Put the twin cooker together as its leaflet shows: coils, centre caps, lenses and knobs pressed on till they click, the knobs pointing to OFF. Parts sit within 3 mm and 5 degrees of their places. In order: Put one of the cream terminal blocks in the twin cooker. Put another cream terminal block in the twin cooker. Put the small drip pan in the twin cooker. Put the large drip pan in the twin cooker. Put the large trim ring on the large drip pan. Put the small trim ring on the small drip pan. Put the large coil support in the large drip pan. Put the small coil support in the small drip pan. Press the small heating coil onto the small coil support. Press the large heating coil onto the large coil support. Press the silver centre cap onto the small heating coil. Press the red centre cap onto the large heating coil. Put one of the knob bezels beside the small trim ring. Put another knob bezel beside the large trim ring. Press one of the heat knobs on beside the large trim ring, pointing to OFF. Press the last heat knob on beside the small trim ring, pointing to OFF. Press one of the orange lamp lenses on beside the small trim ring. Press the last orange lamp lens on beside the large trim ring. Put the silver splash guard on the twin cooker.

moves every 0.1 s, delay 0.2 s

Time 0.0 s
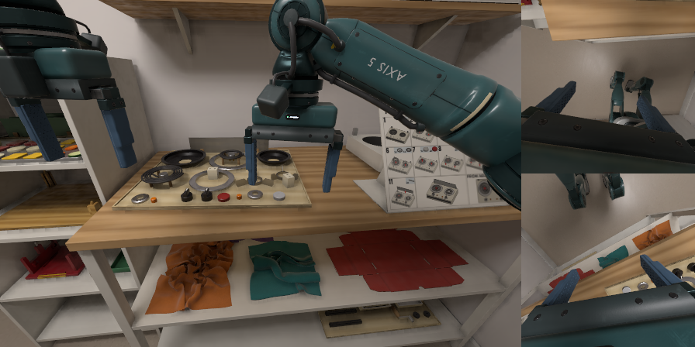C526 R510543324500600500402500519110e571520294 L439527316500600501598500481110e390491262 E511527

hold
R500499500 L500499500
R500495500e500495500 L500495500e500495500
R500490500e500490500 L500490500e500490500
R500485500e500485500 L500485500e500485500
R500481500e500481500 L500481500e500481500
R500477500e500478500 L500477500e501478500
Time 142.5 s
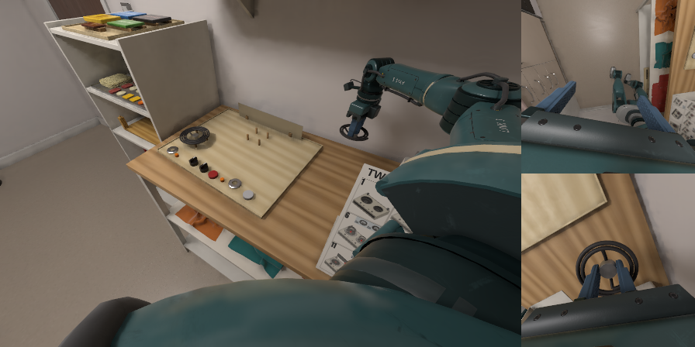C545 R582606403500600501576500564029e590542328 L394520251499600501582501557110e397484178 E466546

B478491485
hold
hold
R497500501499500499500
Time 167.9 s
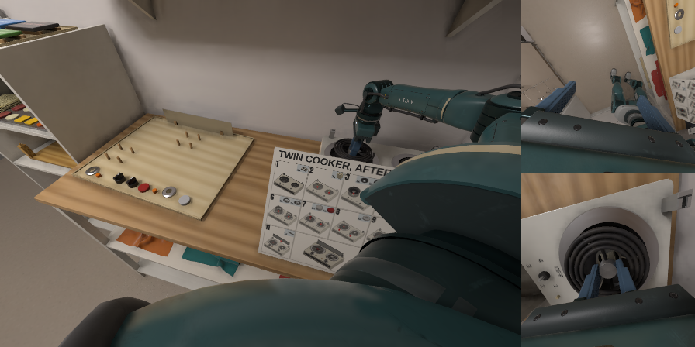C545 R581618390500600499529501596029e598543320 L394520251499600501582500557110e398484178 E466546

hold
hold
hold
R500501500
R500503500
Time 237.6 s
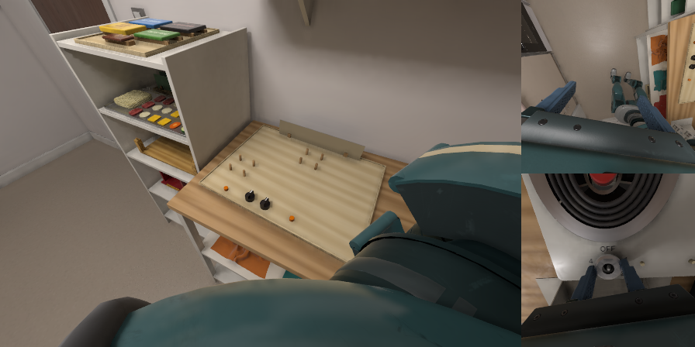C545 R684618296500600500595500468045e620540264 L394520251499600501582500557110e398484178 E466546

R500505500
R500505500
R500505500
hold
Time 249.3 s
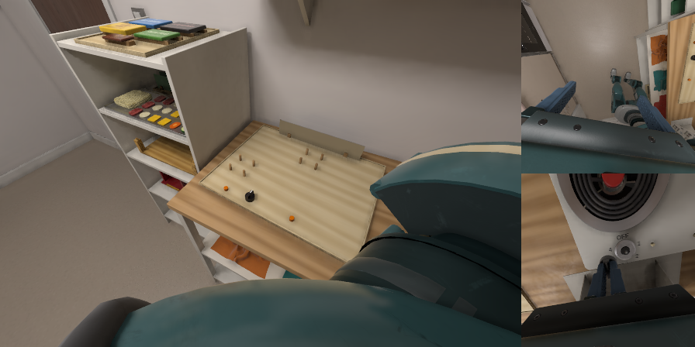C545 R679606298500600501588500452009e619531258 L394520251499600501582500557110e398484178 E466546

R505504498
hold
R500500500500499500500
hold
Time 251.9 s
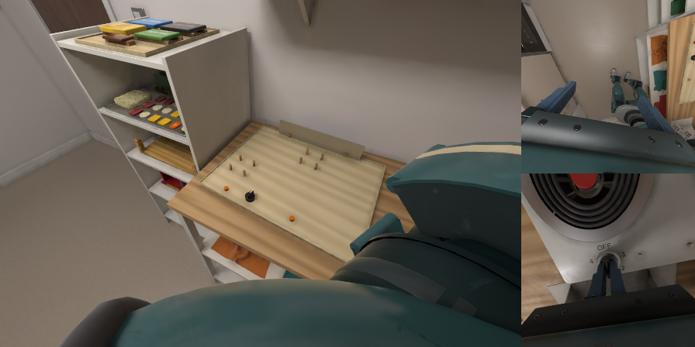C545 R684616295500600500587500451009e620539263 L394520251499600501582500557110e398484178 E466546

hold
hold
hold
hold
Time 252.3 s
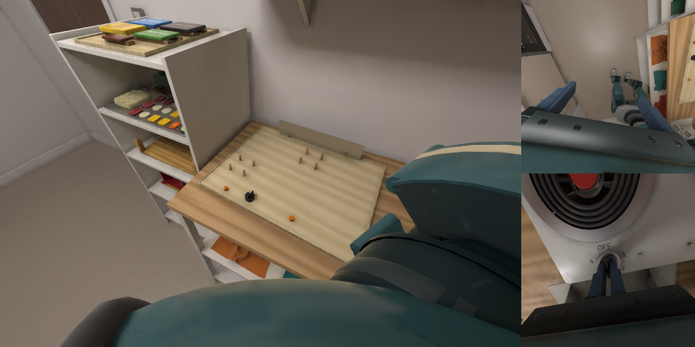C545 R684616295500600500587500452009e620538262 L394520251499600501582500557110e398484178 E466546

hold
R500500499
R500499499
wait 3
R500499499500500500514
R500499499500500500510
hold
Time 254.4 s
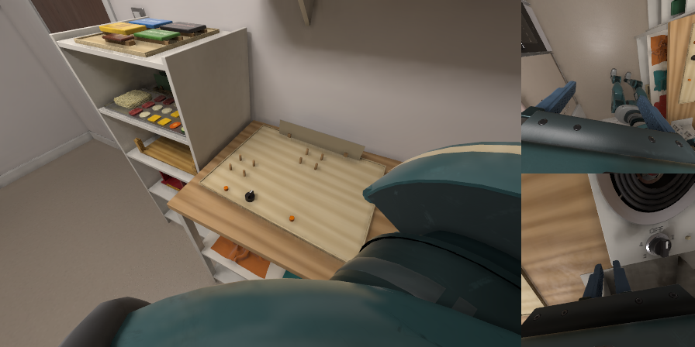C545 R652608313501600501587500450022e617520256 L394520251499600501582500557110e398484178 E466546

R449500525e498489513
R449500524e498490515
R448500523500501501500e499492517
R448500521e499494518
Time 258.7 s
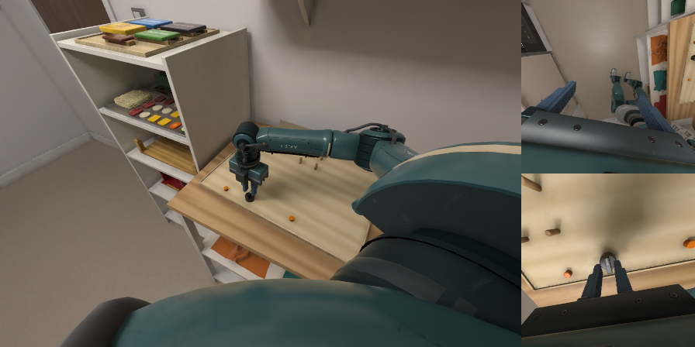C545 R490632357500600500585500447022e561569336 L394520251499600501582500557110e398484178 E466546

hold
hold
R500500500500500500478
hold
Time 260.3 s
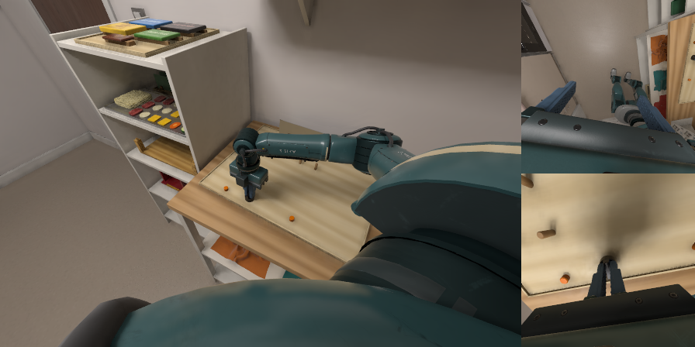C545 R490635357500600500585500447009e561570335 L394520251499600501582500557110e398484178 E466546

R500477500
R501470499
R501462500
R500459500
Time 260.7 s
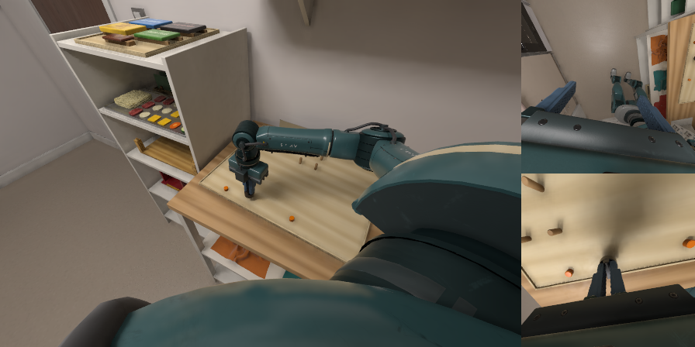C545 R490624357500600501585500447009e562567336 L394520251499600501582500557110e398484178 E466546

R500462500
R500469500
R500478500
R500486500
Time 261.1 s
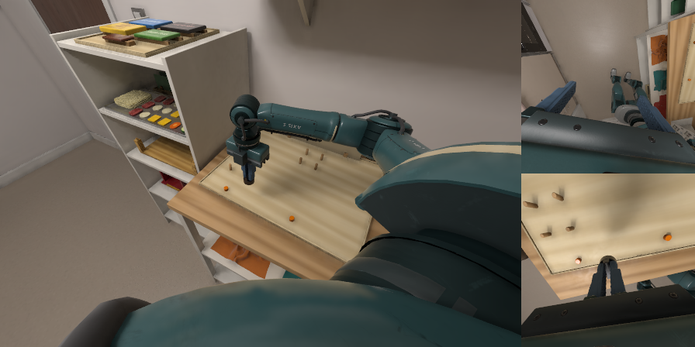C545 R490610357500600500585500447009e562562338 L394520251499600501582500557110e398484178 E466546

R500493500
hold
hold
hold
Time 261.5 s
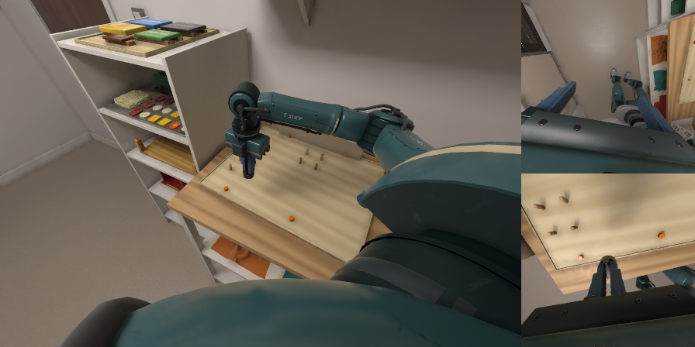C545 R490606357500600500585500447009e562560339 L394520251499600501582500557110e398484178 E466546

Re501493502
Re501485504
Re502483504
R500499500e503483503
Re501483503
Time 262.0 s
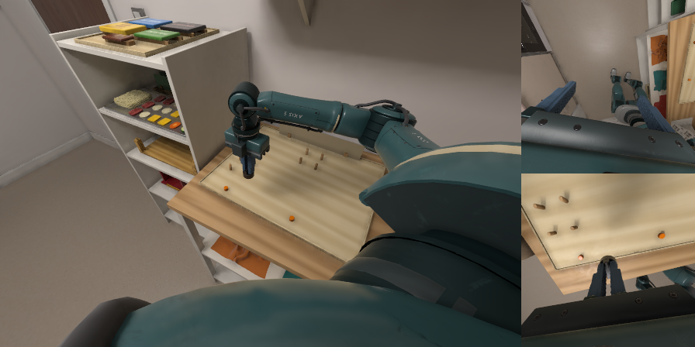C545 R490606357500600500585500447009e563555340 L394520251499600501582500557110e398484178 E466546

hold
hold
hold
B499499499
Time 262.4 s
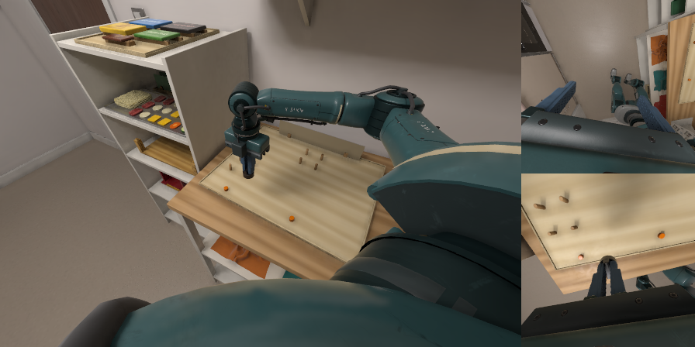C545 R490606357500600500585500447009e563551341 L394520251499600501582500557110e398484178 E466546

B491494490
B478486475
B467480462
B462477456
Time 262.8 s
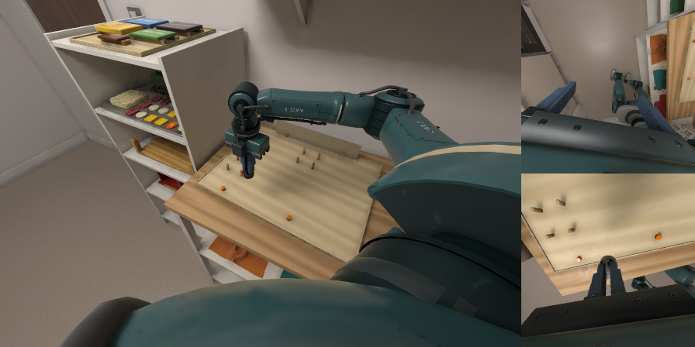C545 R490606357501600500585499447009e560551342 L394521251500600500582500557110e398484177 E466546

B463477458
B472483469
B486491484
B494495492
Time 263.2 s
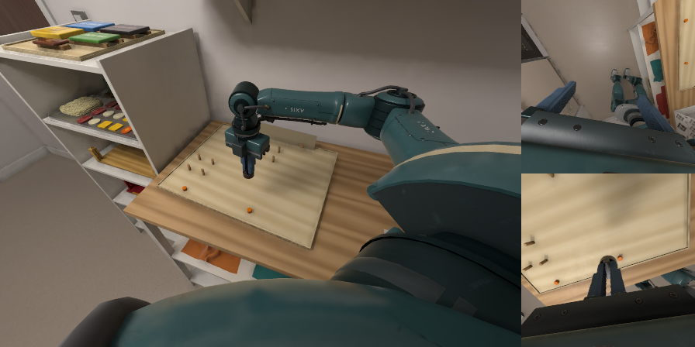C545 R490606357499600500585501447009e562551341 L394520251499600501582501557110e397484178 E466546

B490491486
B480483473
B472476464
B469473462
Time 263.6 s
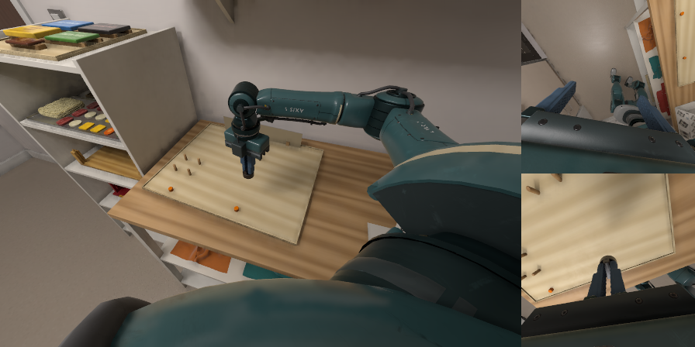C545 R490606357501600500585499447009e564551341 L394521251500600500582500557110e400484178 E466546

B471475464
B478481472
B488489484
hold
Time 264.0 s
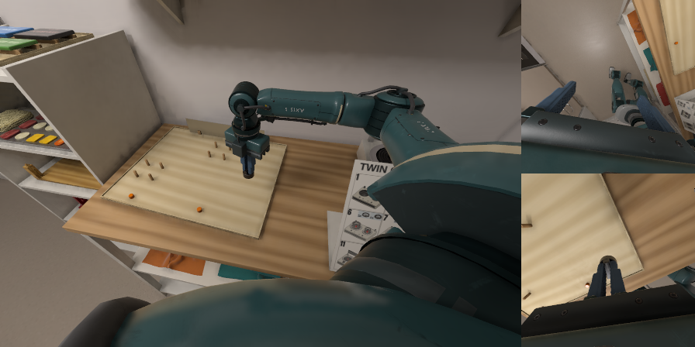C545 R490606357500600500585500447009e561551341 L394520251499600501582501557110e397484178 E466546

hold
hold
hold
hold
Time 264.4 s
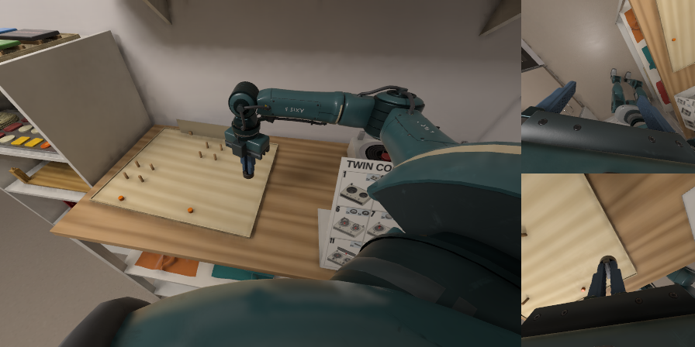C545 R490606357500600500585500447009e563551341 L394520251499600501582500557110e399484178 E466546

hold
hold
hold
hold
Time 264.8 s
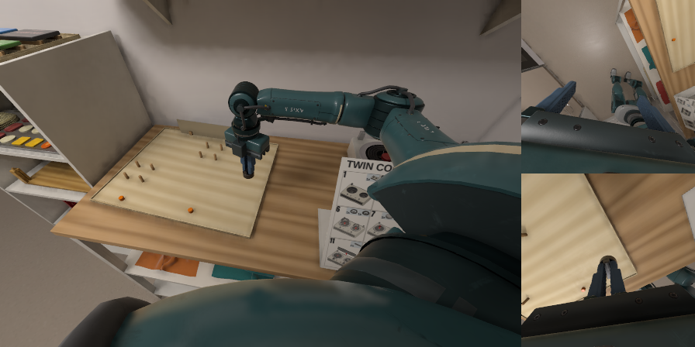C545 R490606357500600500585500447009e563551341 L394520251499600501582500557110e398484178 E466546

R508500503
R516500507500499500500
R527500511
R536500515500498500500
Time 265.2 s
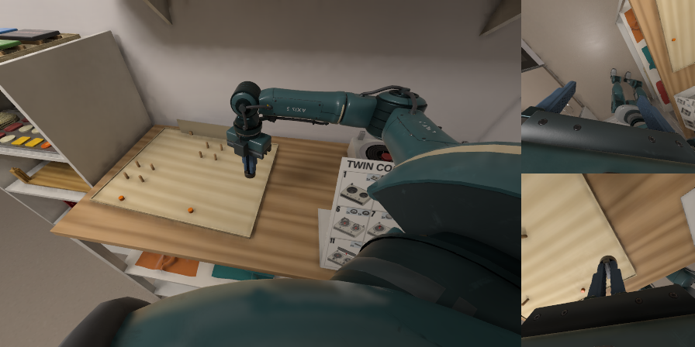C545 R495606359500600500585500448009e566551340 L394520251499600501582500557110e398484178 E466546

R544500518500498500500
R549500519500497500500
R551500517500497500500
R552500513500497500500
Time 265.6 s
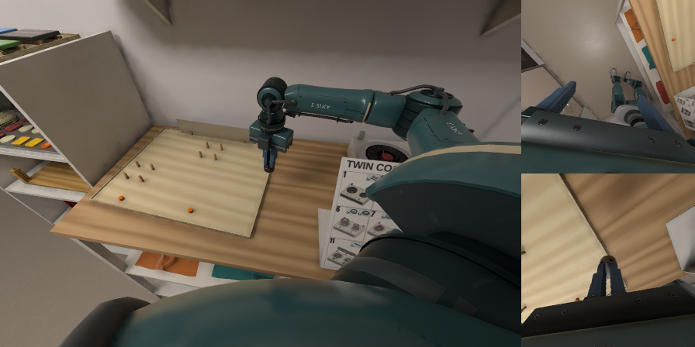C545 R514606367500600500587500451009e579549335 L394520251499600501582500557110e398484178 E466546

R553500508500497500500
R553500505500497500500
R554500501500497499500
R554500498500496499500
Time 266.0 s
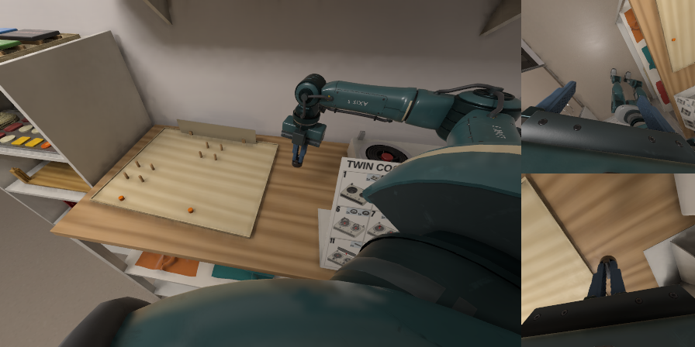C545 R534606370500600500589500454009e594544325 L394520251499600501582500557110e398484178 E466546

R554500495500496500500
R552500494500496500500
R553500492500496500500
R552500490500496500500
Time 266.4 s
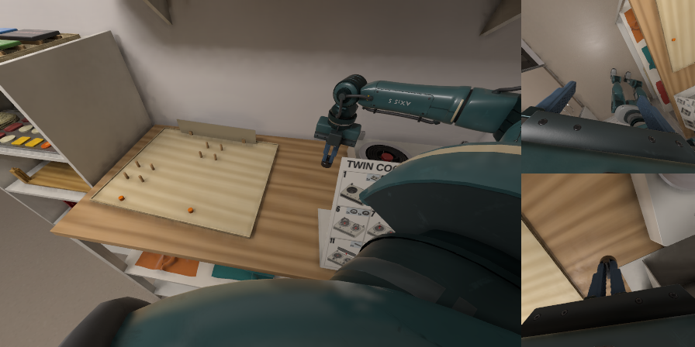C545 R560606368500600500592500461009e606538312 L394520251499600501582500557110e398484178 E466546

R552500489500497500500e517487469
R553500489500497500500e514491471
R552500489500496500500
R553500488500496499500
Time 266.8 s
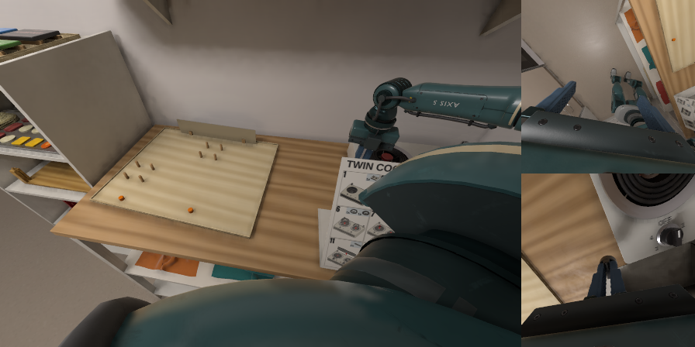C545 R580606363500600500594500465009e613532299 L394520251499600501582500557110e398484178 E466546

R553500488500496499500
R552500489500496500500
R552501489500496500500
R552500489500496500500
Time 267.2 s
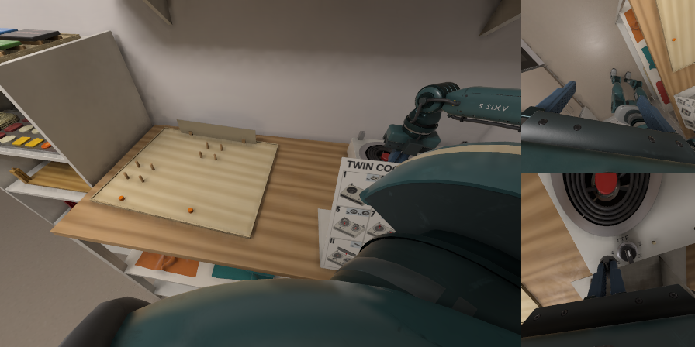C545 R603606358500600500596500471009e616528288 L394520251499600501582500557110e398484178 E466546

R552500489500497499500e503500487
R553500489500497499500e503504489
R552500489500497500500
R553500489500497500500
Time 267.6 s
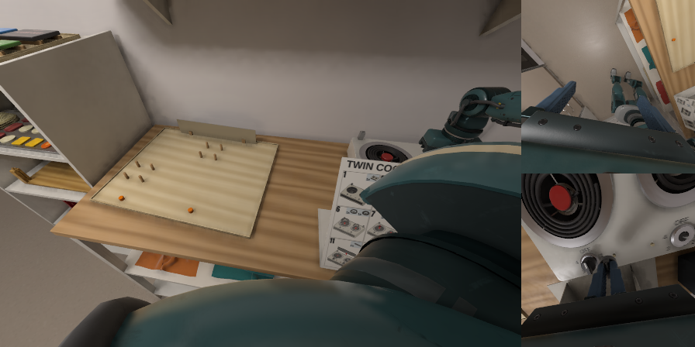C545 R628606353500600500597500476009e618528283 L394520251499600501582500557110e398484178 E466546

R553500489500497499500
R551500489500497499500
R547500490500497499500
R540501492
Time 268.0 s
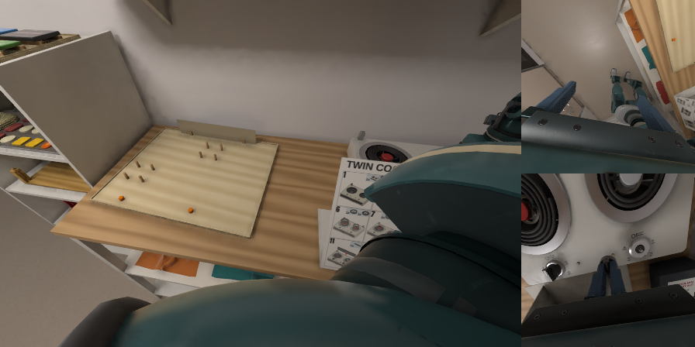C545 R648606348500600500598500480009e618530283 L394520251499600501582500557110e398484178 E466546

R526503495
R513506498
R505505499
R501502500500499500500
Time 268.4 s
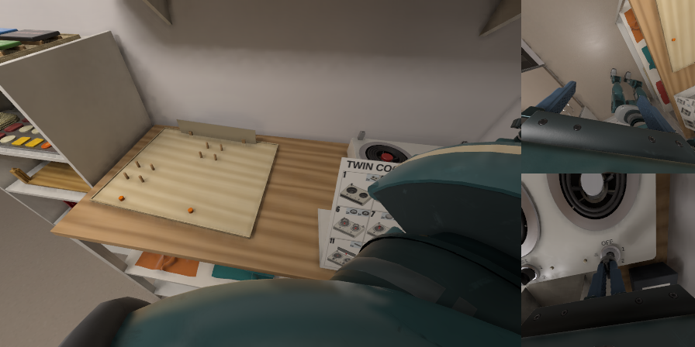C545 R660608346500600500598500481009e617533287 L394520251499600501582500557110e398484178 E466546

hold
hold
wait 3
R500502499500501500500
R500505499
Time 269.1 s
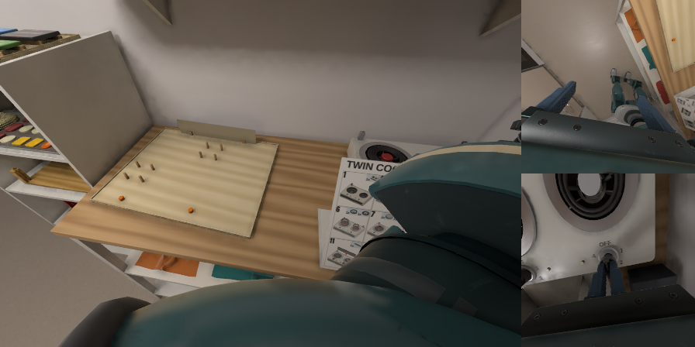C545 R660608346500600500598500482009e617533288 L394520251499600501582500557110e398484178 E466546

R499507499
R499506500
R500503500
hold
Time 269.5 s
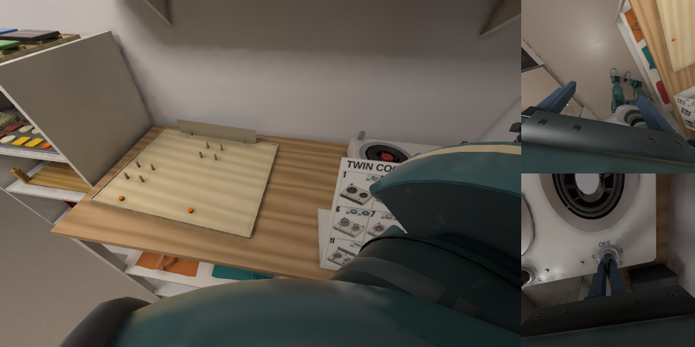C545 R660611345500600500598500481009e617534288 L394520251499600501582500557110e398484178 E466546

hold
R500500500
hold
R500502500
R500504501
R500505501
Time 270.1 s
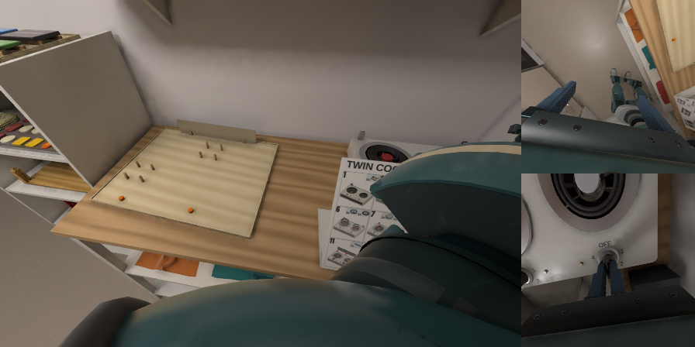C545 R660611345500600500598500481009e617534288 L394520251499600501582500557110e398484178 E466546

R500505500e501506500
R500505500
R500505500
R500505500
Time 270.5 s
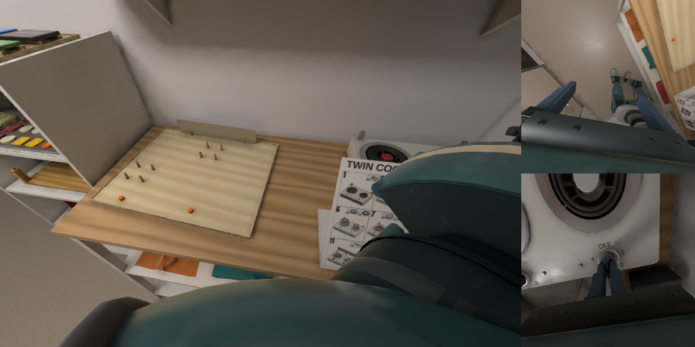C545 R660613345500600500598500481009e617536288 L394520251499600501582500557110e398484178 E466546

R500505500
R499505501
R499505500
R500505500
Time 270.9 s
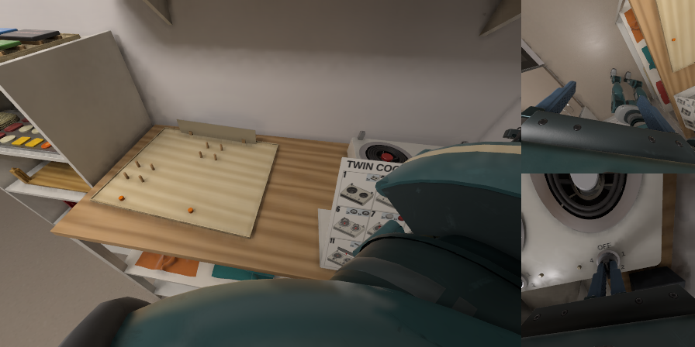C545 R660615345500600500598500481009e617537289 L394520251499600501582500557110e398484178 E466546

R500506500
R500507501
R500501501
hold
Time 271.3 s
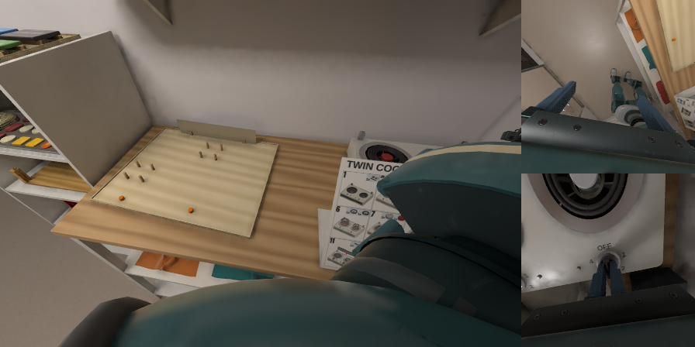C545 R661616346500600500598500481009e617537290 L394521251499600501582500557110e399484178 E466546

hold
hold
hold
hold
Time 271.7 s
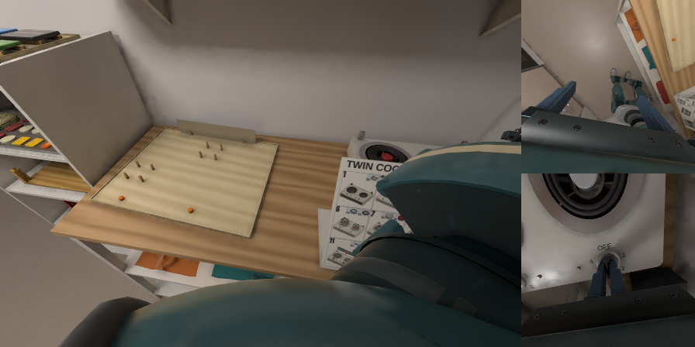C545 R660616345500600499598500481009e617537290 L394520251499600501582500557110e398484178 E466546

R500500501
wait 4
R500499501501500500514
R500499501501500500510
R500500500
hold
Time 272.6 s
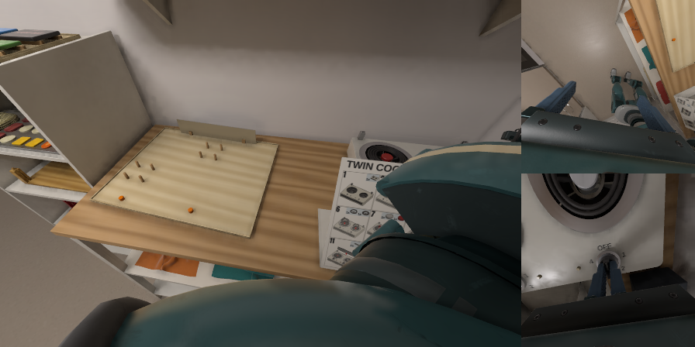C545 R660616345500600500598500481017e617537289 L394520251499600501582500557110e398484178 E466546

R500496500
R500487500
R492483501
R477484503
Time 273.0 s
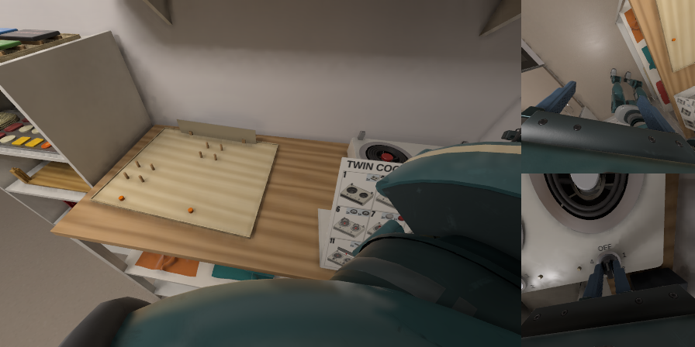C545 R660615346500600500598500481019e617535288 L394520251499600501582500557110e398484178 E466546

R463489506
R452495509499501501500
R447499510e500491493
R445500510e500494496
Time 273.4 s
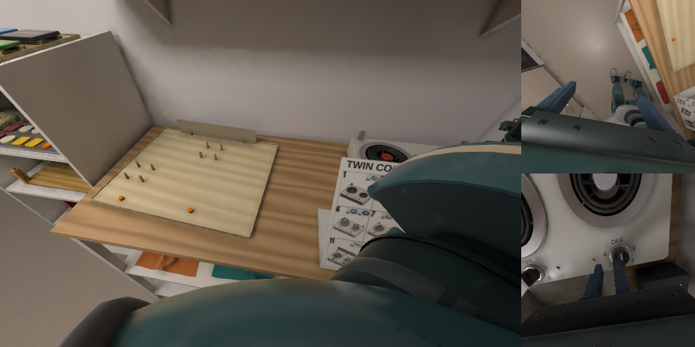C545 R649609348501600500598500481019e618529283 L394520251499600501582500557110e398484178 E466546

R446500510500500500509e499495499
R446500510e499498503
R446500510
R446500510500501501500
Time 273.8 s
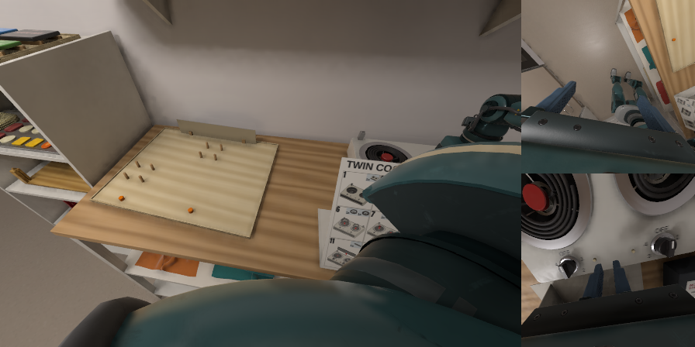C545 R625608352501600500598499480027e618527283 L394520251499600501582500557110e398484178 E466546

R445501510
R446500510
R446500510
R445500510
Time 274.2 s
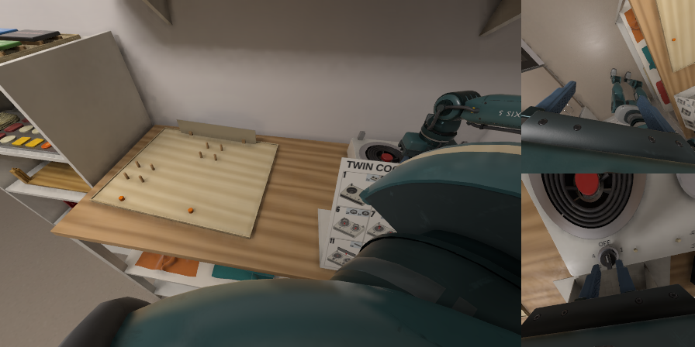C545 R602609357500600500598500480028e616528289 L394520251499600501582500557110e398484178 E466546

R446500510
R446500510500501500500
R446500509
R445500509
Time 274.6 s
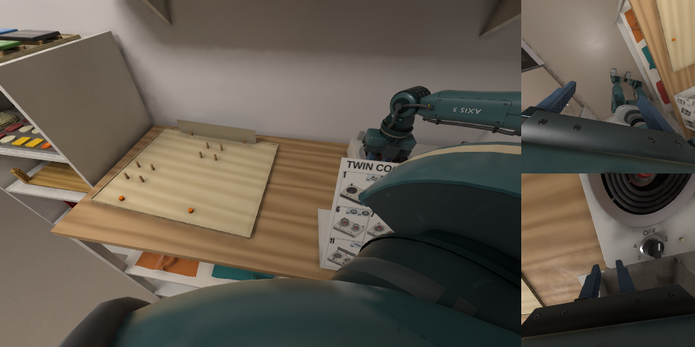C545 R575609362500600500598500479028e612532300 L394520251499600501582500557110e398484178 E466546

R446500507
R445500506
R445500503
R446499501500501500500
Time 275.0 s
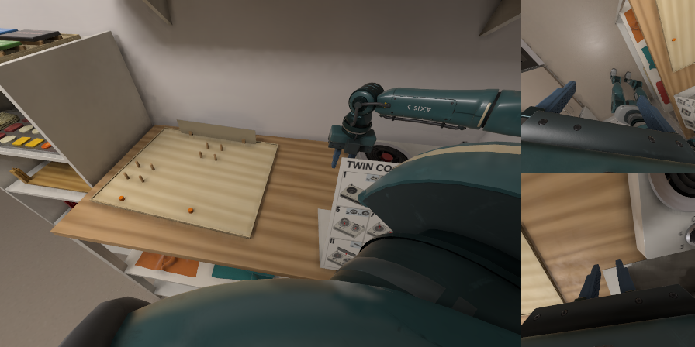C545 R554609364500600500598500479028e604539314 L394520251499600501582500557110e398484178 E466546

R445499499
R444500498e467512529
R445500496
R446500493
